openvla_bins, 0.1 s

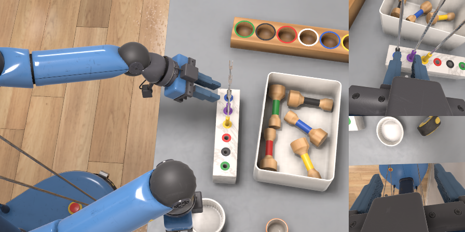R 10 199 1143, 5 40 91, 8 91 -40, 94. L 92 -59 1382, 82 30 49, -9 91 -40, 22. Camera 1376, -5 -40 -91

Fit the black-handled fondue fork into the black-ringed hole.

128 128 128 128 128 128 255 128 123 130 128 128 128 60
